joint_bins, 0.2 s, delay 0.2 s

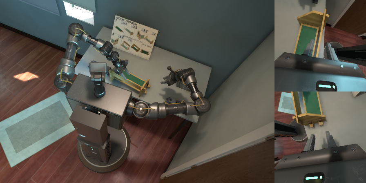R joints 108 72 -101 115 -65 25 62, 456 -347 219, 10 52 -85, 98 -18 0, 36. L joints 102 18 -106 118 -33 4 92, 403 -59 191, -12 -63 -77, -98 18 0, 40. Torso joints 719. Base. Camera -431 -277 1569, 47 6 -88, 32 -94 10

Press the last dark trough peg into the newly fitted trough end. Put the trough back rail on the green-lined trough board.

128 128 128 128 128 128 128 85 134 136 131 130 125 138 129 93 128 128 128 128
